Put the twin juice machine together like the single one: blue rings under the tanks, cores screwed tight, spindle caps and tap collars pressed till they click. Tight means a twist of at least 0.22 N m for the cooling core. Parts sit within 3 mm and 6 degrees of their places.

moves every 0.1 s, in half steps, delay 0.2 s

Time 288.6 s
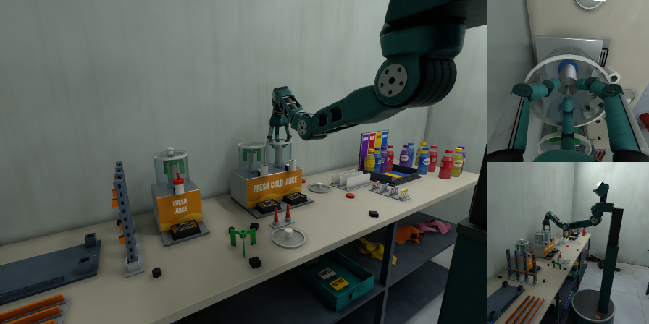C514 R542548520500600500505500400030t500477653i520511652m480512652e561521446

hold
R502508499500512500500
R500518500500530500500
R499518498500556500500
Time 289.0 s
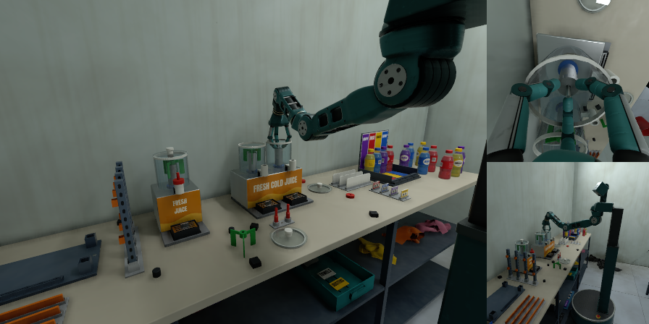C514 R542548520500600500507500400030t500477652i520511652m479512652e561521446

R499512498498582501500i500500501
R497512500497592500500t500500501m501499500
R497512500499586498500i500500501
R497508500500570497500
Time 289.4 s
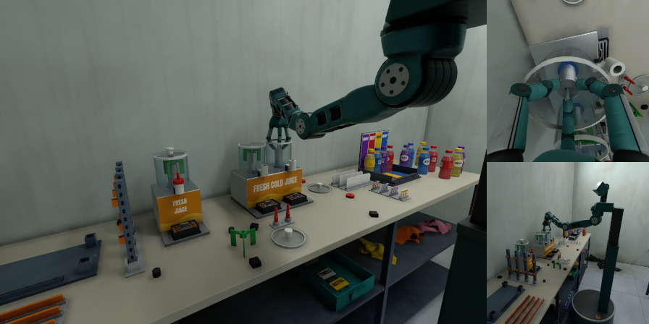C514 R543550520499600500468500405031t500476652i520512652m479512652e558518446

R497498500499526498500
R497488500499476498500t500501500
R498488501500434500500m501499500
R502494499500410500500
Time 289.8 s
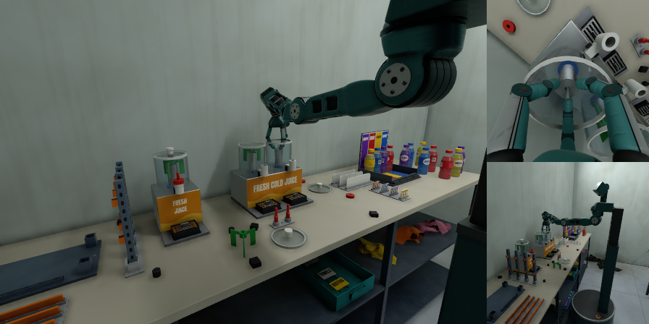C514 R542550520500600500430500429032t500476653i521512653m479512652e554507448

R503500498500400500500
R503504500500412500500
R501514502500464500500
R501522502500520500500
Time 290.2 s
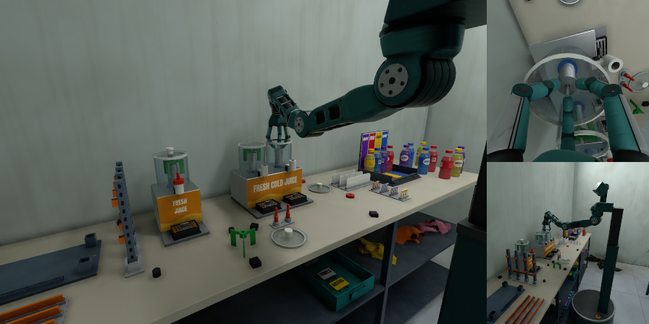C514 R542548520500600500483500401030t500477653i520512653m480511652e559519446

R499516498500564500500
R499514498497590500500t500499500m499500501
R498514501497592500500
R498512501499586498500
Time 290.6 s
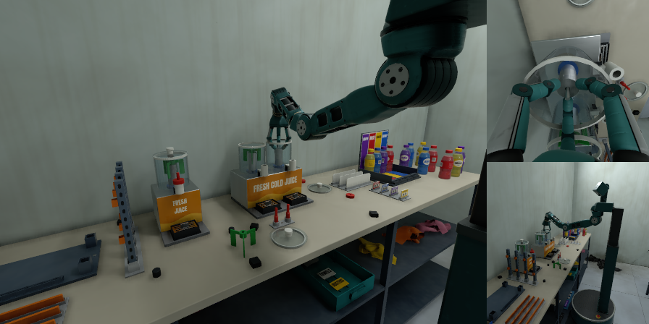C514 R542550520500600501479501402029t500477653i520512653m480511652e559520446

R500506500499554498500
R500494500499506498500i499500499
R498488501499460498500
R500492500500424500500
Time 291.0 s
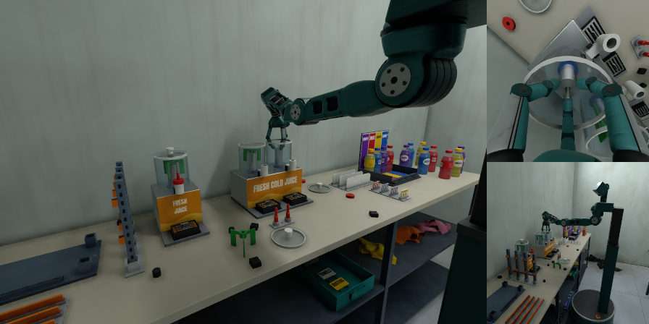C514 R542550520500600500430500429031t500476652i521512653m480512653e554507448

R502498499500404500500
R503500498500398500500
R503506500502430499500i500500501
R501518502502488499500
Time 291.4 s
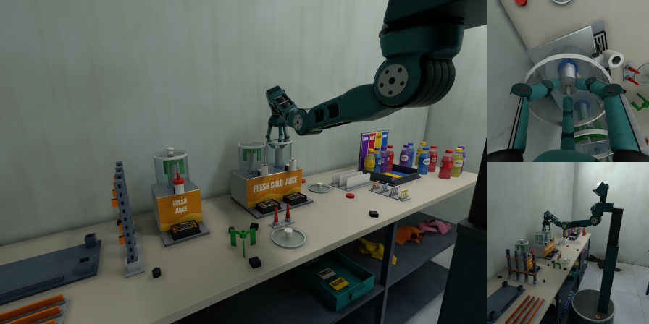C514 R542549520500600500472500404030t500476653i520511652m479512653e558517446

R497520500498540501500
R499514498498578501500m501500500
R497512500500592500500t500501500
R498512501499590498500
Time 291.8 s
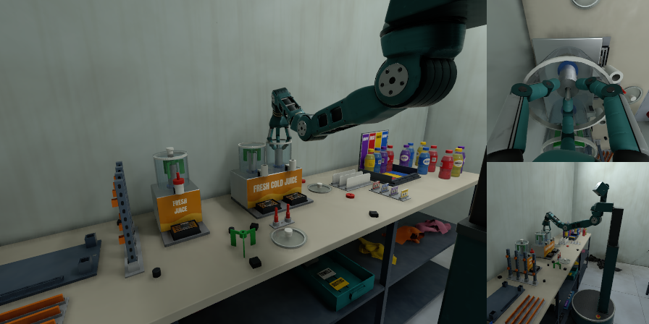C514 R542550520500600500488500401031t500476653i520512653m479512653e560520446

R498510501499578498500
R498500501499536498500
R498488501499488498500m501499499
R498488501500444500500i499499499
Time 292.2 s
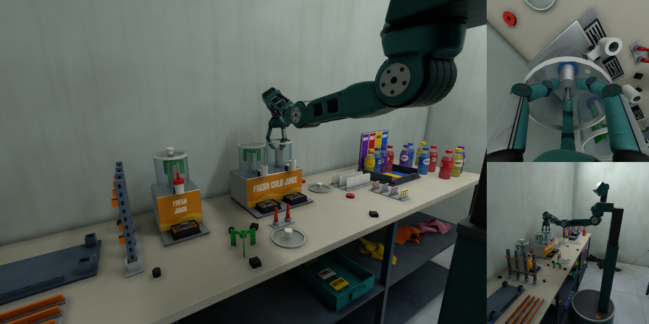C514 R542550520500600500432500427031t500476653i521512653m479512653e555508448

R502494499500414500500
R503500498500400500500
R502502499500404500500m499500501
R503512500502452499500
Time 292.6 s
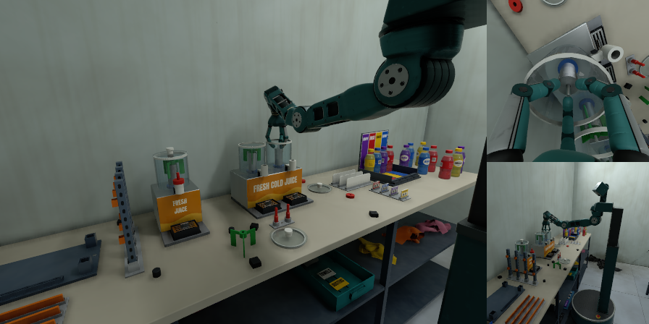C514 R542548520500600500461500408029t500477653i520511652m481511652e557516447

R501522502500510500500
R497516500498558501500
R497514500500588500500i501500501
R497514500499592498500
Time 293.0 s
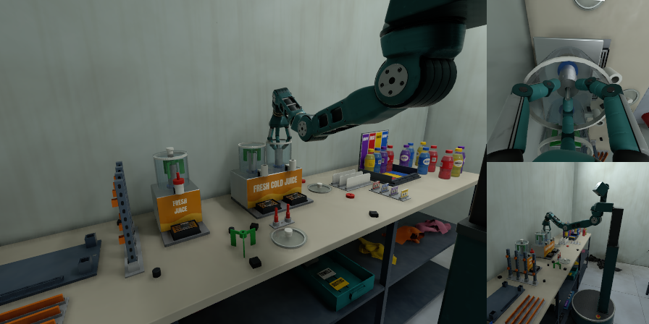C514 R543550520500600500496500400029t500477653i520511652m480512652e560521446

R497512500499586498500
R498508501499564498500
R498496501499516498500
R498488501499468498500
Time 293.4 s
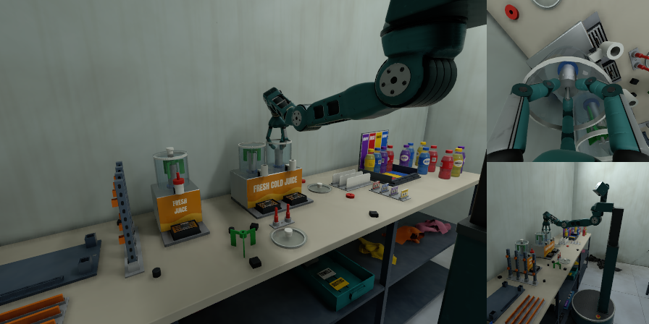C514 R542550520500600500437500422030t500477653i520511652m480512652e555511447

R500490500500430500500
R502496499500408500500
R503502498500400500500
R503502500500414500500
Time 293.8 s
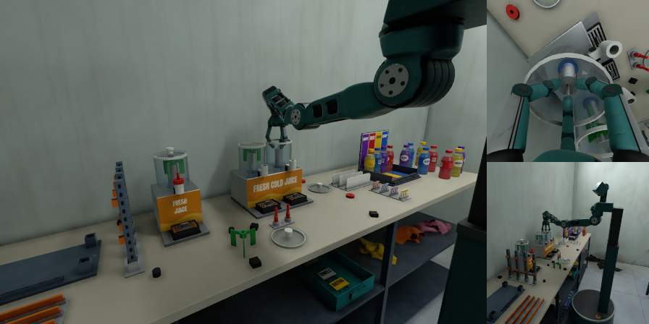C514 R542548520500600500451500413030t500477653i521512653m480512653e556513447

R501502502500454500500
R498500501500486500500
hold
hold
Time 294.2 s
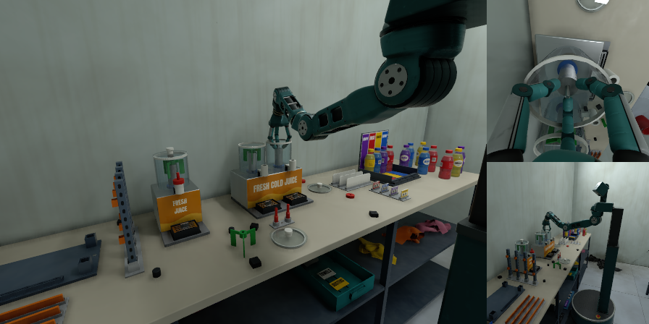C514 R542549520501600500507500400030t500477653i520512653m480512653e561521446

hold
R503512500500518500500
R503522500500540500500
R500516500500566500500
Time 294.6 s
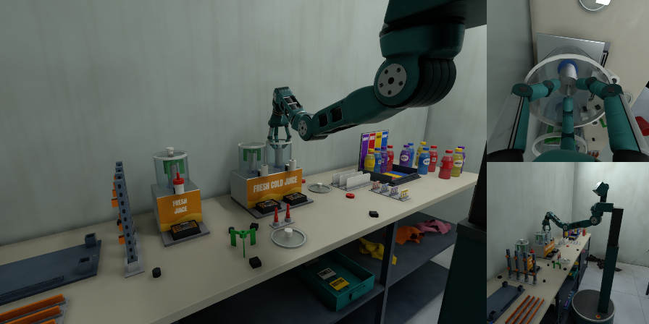C514 R542549520501600500508500400030t500477653i520512653m480512653e561521446

R499514498500588500500
R498514501499592498500
R498512501499586498500
R500506500499556498500
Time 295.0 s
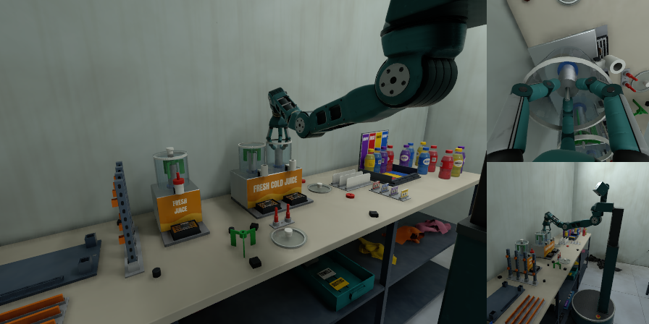C514 R543550520499600501462500407030t500477653i520512653m480512653e558517446

R500494500499506498500t500499500i499499500
R498488501499458498500
R500492500500424500500
R502498499500404500500
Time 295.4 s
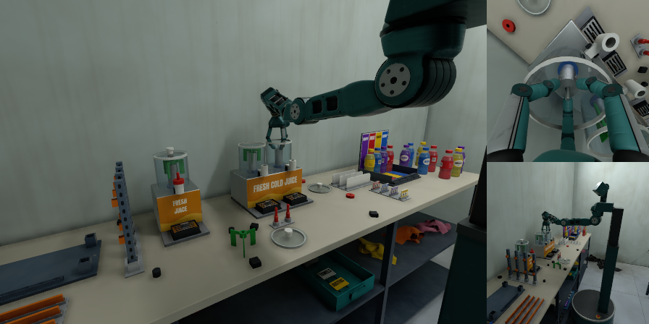C514 R542550520500600500431500427031t500477653i521512653m479512653e554508448

R502502499500398500500t500501500
R501508502500430500500
R501518502500488500500
R500518500500542500500
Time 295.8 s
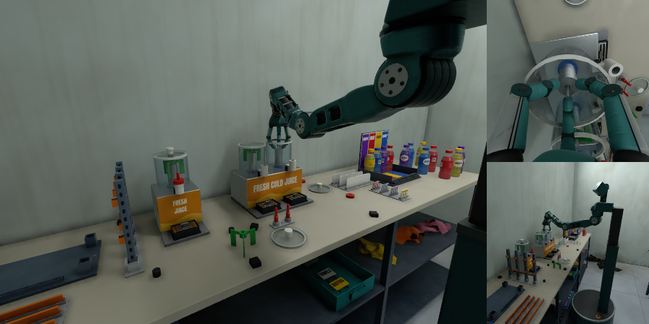C514 R542549520500600500491500400030t500476653i520511653m480512653e560520446

R499514498498578501500
R497514500498594501500i501500500
R500512503499592498500
R503508500499578498500m502499499
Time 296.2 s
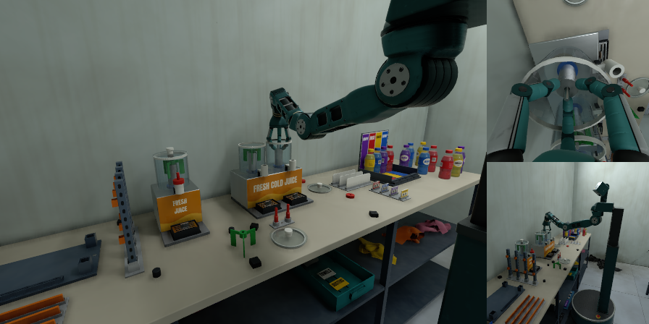C514 R542550520499600500472500404031t500476653i520512653m479512653e558519446

R503494498500534497500
R500482497500484497500t500503499i497498499
R499484498500440500500i496498499
R502494499500412500500i498499500
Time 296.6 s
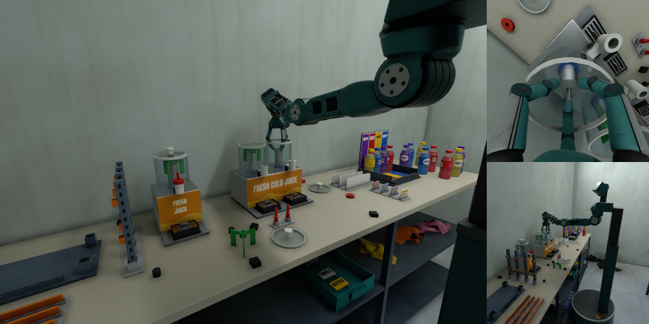C514 R543551520500600500430500429035t500475653i523513653m478513653e554508448

R503502500500400500500t500499500
R503504500500406500500t500496500i503502500m497501500
R501502502500442500500t500493500i506503500m494503500
R500500500500480500500
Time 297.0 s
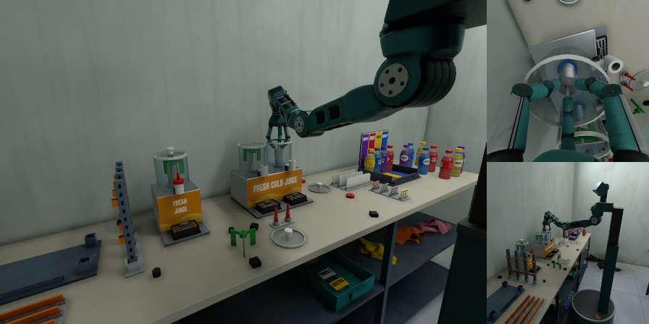C514 R542549520500600500481500402029t500478652i519511652m480511652e559519446

hold
R500502500500500500500
R500506500
R502510499
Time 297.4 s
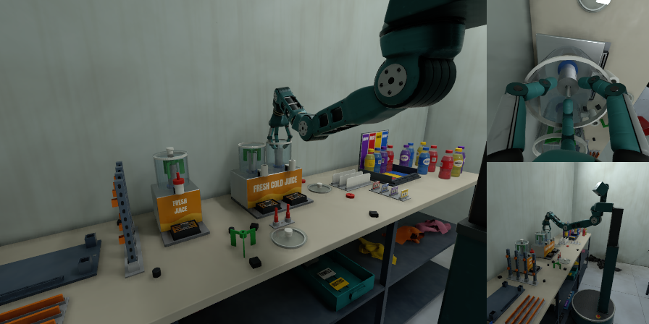C514 R542549520500600500507500400041t500471652i524514652m475514652e562521446

R502512499
R500510497t500502500i499499500m501499500
R500508497t500504500i497498500m503498500
Rt500504500i497498500
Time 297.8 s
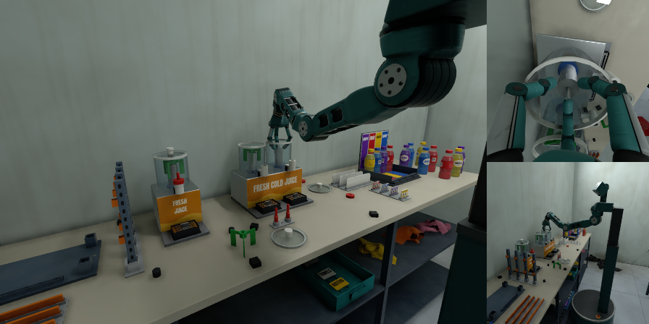C514 R542550520500600500507500400040t500471652i523513652m476514652e562522446

Rt500504500i497498500m503498500
Rt500501500i500500501m500500501
Rt500505498i494496497m506496497
hold
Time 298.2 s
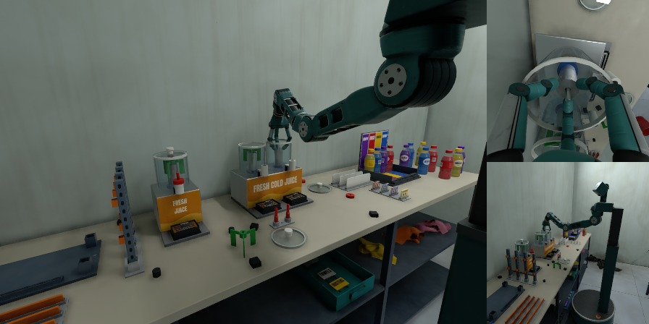C514 R542551520500600500507500400034t500474652i521512652m478513652e562522446

Rt500506498i493496497m507496497
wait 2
R500502500500514500500
R500504500500528500500
R500504500500532500500
R500504500499532498500
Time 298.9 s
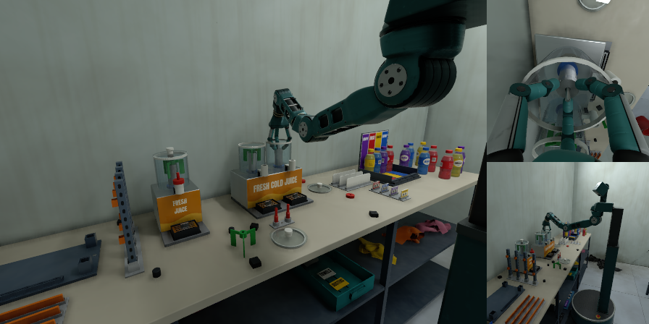C514 R542550520500600500503500400031t500476652i520511652m479512651e561522446

R498506501499532498500t500503499i495497498m506497498
R498508501500534500500t500503499i494497498m506496498
R498508501500534500500i493496498m507496498
R498508501500534500500t500504499i492495497m508495497
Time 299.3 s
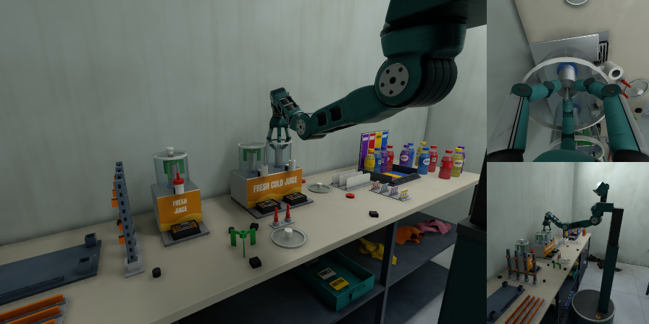C514 R543550520500600500480500402025t500479651i517510651m481511651e559520446

R497508502499534498500t500504498i491495496m510494496
R498508504499530498500t500505498i491495495m511494495
R498508504500520500500t500506498i490494495m512493495
Rt500507497i489493494m513493494
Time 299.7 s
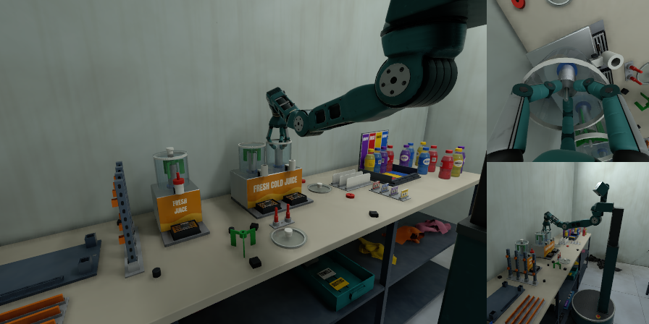C514 R543550519500600500457500410024t500480651i516510651m481511651e557516446

R499508506t500508496i488493493m514492493
Rt500509496i486492493m515491493
R499508506500504500500t500510496i485492492m516491492
R499508506500514500500t500511495i484491491m517490491
R499508506500524500500
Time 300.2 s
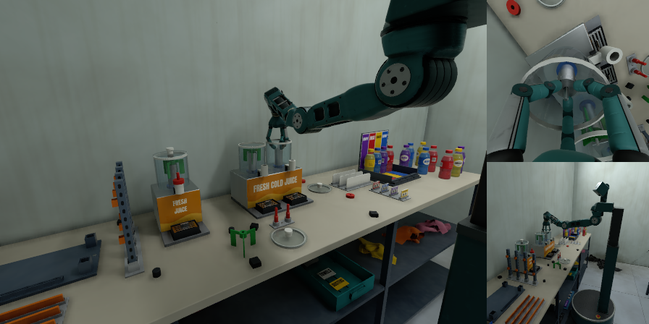C514 R543550519500600500450500414024t500480651i516509651m481511651e556515447

R499508506500528500500t500512494i482490490m519489490
R499508506500526500500t500513494i481489489m520489489
R499508506500518500500t500514493i480489488m521488488
R502508506
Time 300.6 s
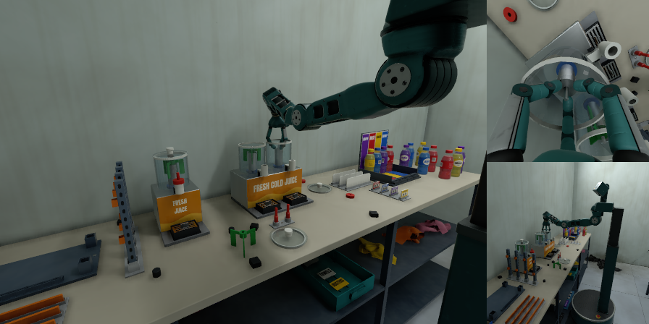C514 R542550519500600500439500421024t500480651i516510651m481511651e555511447

R502508506t500515492i479488486m522487486
hold
Ri479488487m522487487
R502506506t500510495i485492491m516491491
R502504506t500499500i498499498m503498498
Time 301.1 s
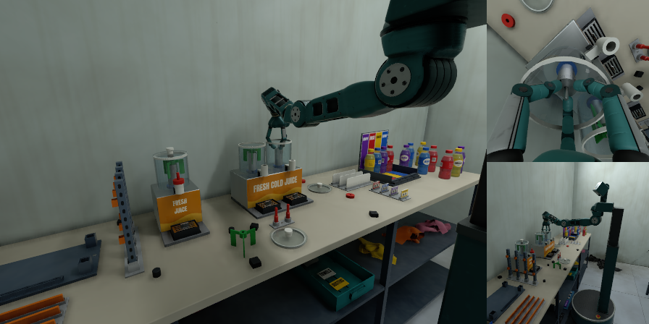C514 R542550519500600500434500425024t500480650i517510651m482511651e555509447

Rt500492502i508504501m494503501
R502504506502504499500t500490503i509505502m493504502
Rt500488503i510506502m492505502
Rt500495501m495503501
R500496497t500499499
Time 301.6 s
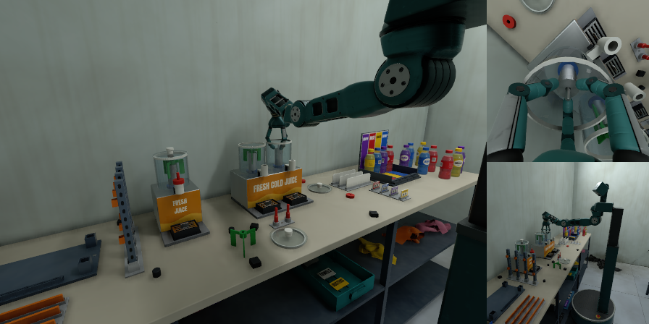C514 R542550520500600500433500426036t500472653i522512651m477513652e555509448

R500468497t500499500i507504502
R496436495t500503500i504502501m501499500
R476420486502494499500t500505499i494497498m506496498
R452428472501486494500t500512495i482489492m516491493
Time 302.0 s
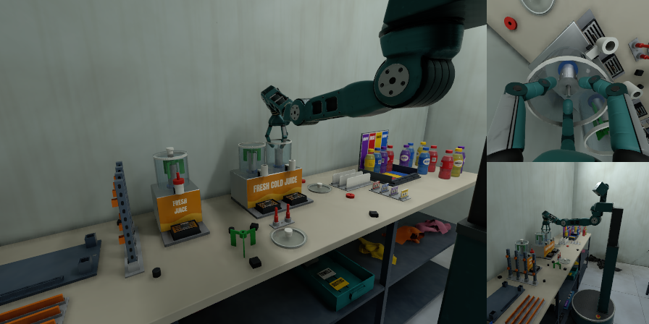C514 R543546520500600500433500426044t500470652i527515653m474515652e554508448

R431450458502480493500t500502500i499499500m501500500
R415470447503480495500t500500501i501500501m500500501
R412484440502480496500t500505499i495497499m506497499
R415488437502482499500t500498501i502501502m497502502
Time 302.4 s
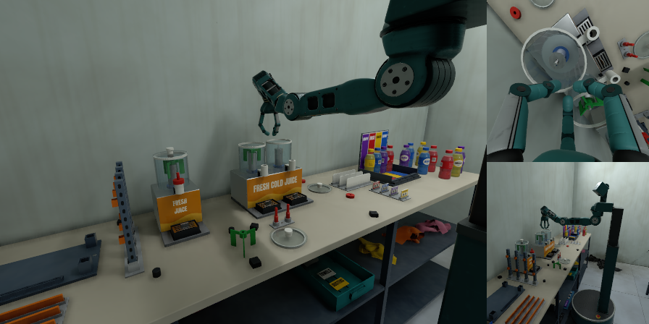C514 R531532513503600502441504419026t500477651i518510650m482510650e548503446

R417490433501484502500
R420496431502484503500
R422502427502484506500
R423512425501484507500
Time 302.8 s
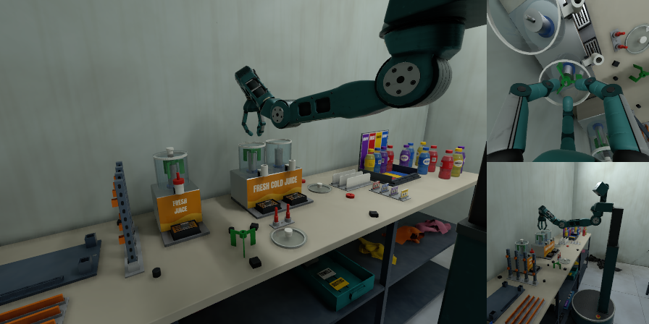C514 R512530499503600504453506412031t500476652i520512652m480512652e537508438

R431524425499484506500
R439538426498484507500
R451554429497482505500
R466568430494482502500
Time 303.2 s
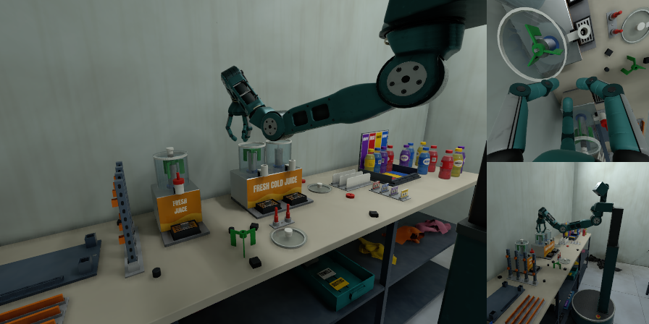C514 R496534482498600506464505407034t500475652i521512653m478513653e528517428

R478576430494482502500
R488580430496484501500
R497580428496484498500
R503576426498484497500
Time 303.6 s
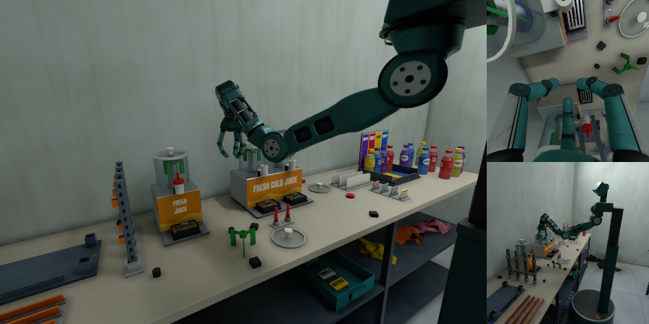C514 R489549467496600502477501403034t500475652i521512653m478513653e527531418

R508572423498486497500
R512568419499486496500
R513564416500484497500
R512560412500484500500
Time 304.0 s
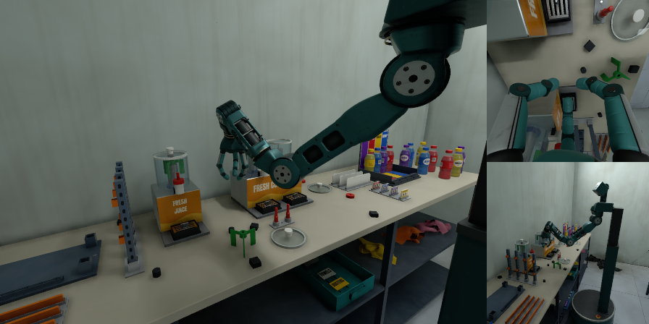C514 R490565450498600500488500401034t500475652i521512653m478513653e532547406

R514554408500486500500
R514550408502486499500
R514550408500486497500
R513550410499486498500
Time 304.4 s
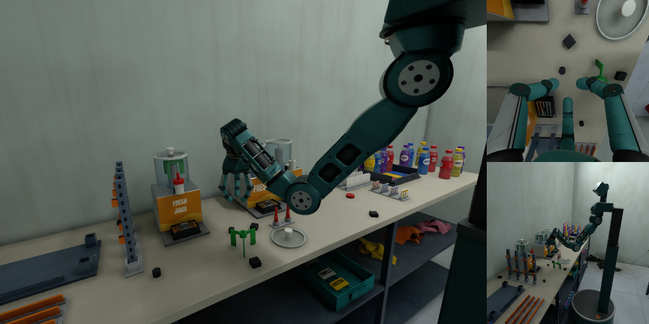C514 R493578430498600501500501400034t500475652i521512653m478513653e540560392

R513548429498490497500
R513546449
R507528474497498500500
hold
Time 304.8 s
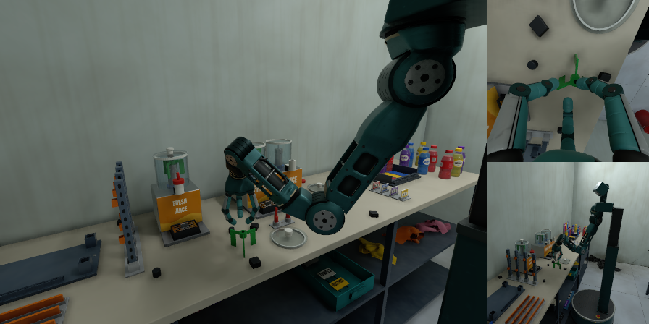C514 R496589412500600501508501400034t500475652i521512653m478513653e549568380

hold
hold
hold
hold
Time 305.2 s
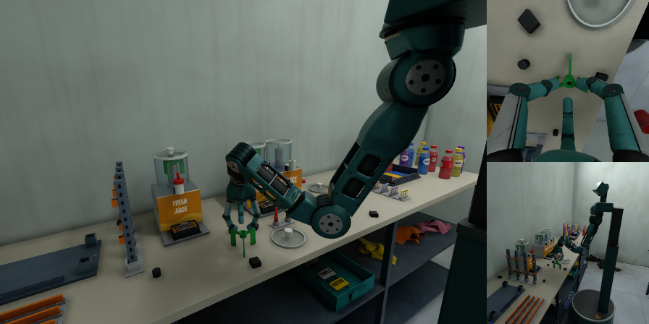C514 R496591410500600500509500400034t500475652i521512653m478513653e552569379

R503510500
R504520499
R503532498
R502538499
R500526500
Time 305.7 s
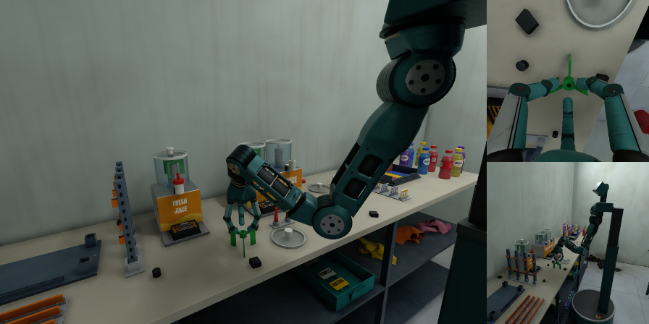C514 R497593410500600500509500400034t500475652i521512653m478513653e553570378

hold
hold
Rt500502500i497498500m503499500
Rt500505500i495497500m504497500
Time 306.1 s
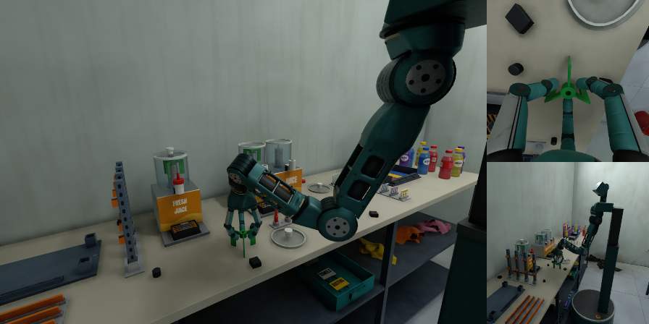C514 R497599410500600500509500400034t500475652i521512653m478513653e556571378

hold
Rt500505500i495497500m505497500
Rt500505500i495497500m505497500
Rt500505500i495497500m505497500
Rt500501500i498499499m502499499
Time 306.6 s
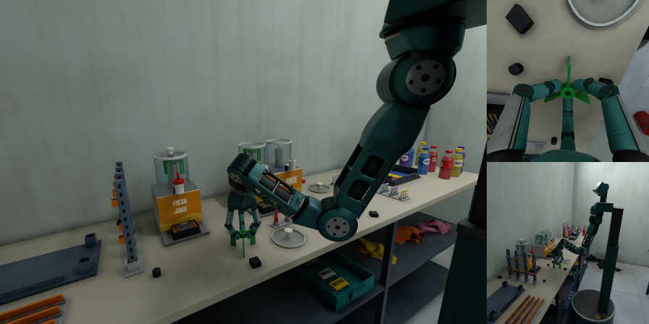C514 R497599410500600500509500400023t500480652i517510653m482510653e556571378

Rt500505497i492495495m508496495
Rt500510495i486492492m514492492
Rt500513493i483490489m517490490
Rt500512494i484491490
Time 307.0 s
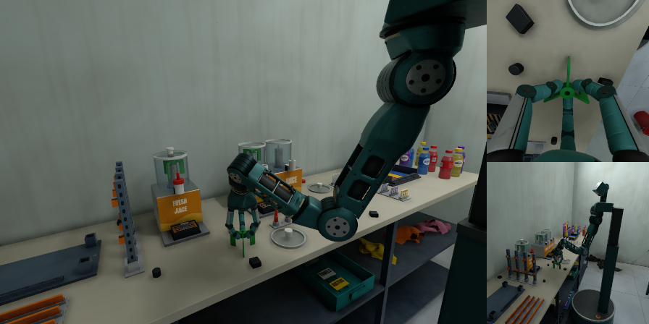C514 R497598410500600500509500400019t500482653i515509653m484509653e556571378

hold
hold
R499468511
R494438525502500499500
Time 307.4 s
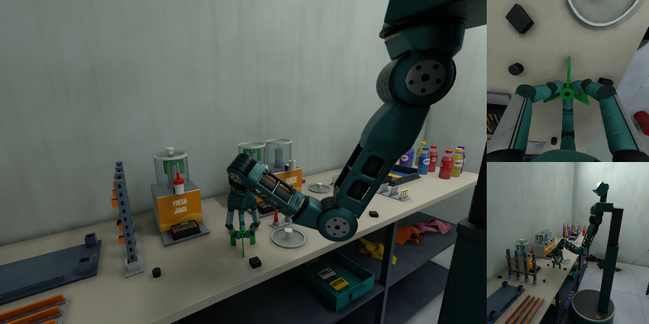C514 R497599410500600500509500400017t500483652i514508652m484509652e556571378

R490424546503500500500
R487422564503500500500
R485424575504500502500
R487426577504500502500
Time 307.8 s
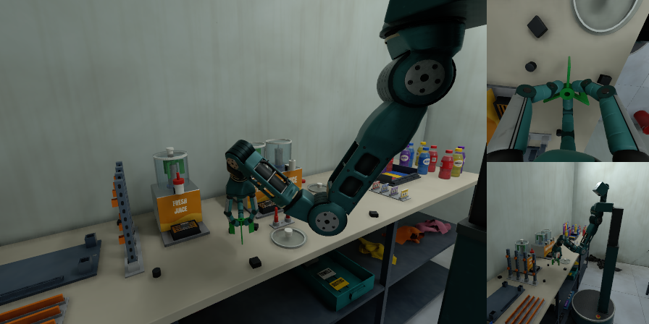C514 R496588416500600501509501400017t500483652i514508652m484509652e549568381

R487426577504498502500
R487424577504498502500
R489424577504500502500
R491424576505502503500
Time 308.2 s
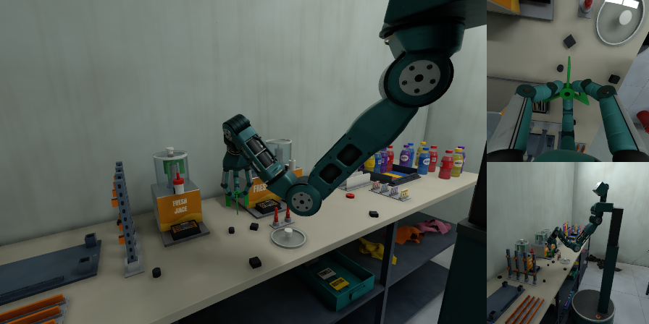C514 R493571432498600504509504401017t500483652i514508652m484509652e539559392

R493422575
R496420572504500502500
R500418568504502502500
R503418569504504502500
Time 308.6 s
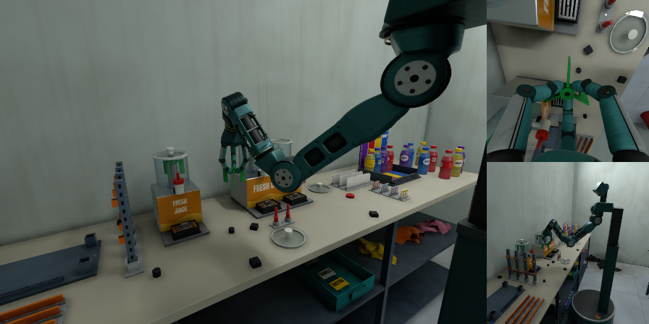C514 R490554449497600506509507401017t500483652i514508652m484509652e531547405

R510420571502504503500i485492492
R517422570502504503500
R527424570501506504500
R537430573500506503500
